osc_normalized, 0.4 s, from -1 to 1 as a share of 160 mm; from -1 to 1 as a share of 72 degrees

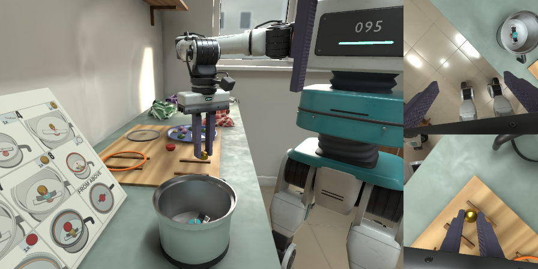R 358 -286 83, -1 0 -100, 94 -34 -1, 24. L 466 45 301, 0 0 -100, 0 -100 0, 128. Base. Camera 786 82 334, -71 -62 -33, -66 75 1

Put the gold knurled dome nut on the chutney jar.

[0.268, 0.201, 0.155, -0.002, 0.000, 0.461, 1.00, 0.000, 0.000, 0.000, 0.000, 0.000, 0.000, -1.00, 0.000, 0.000, 0.000]
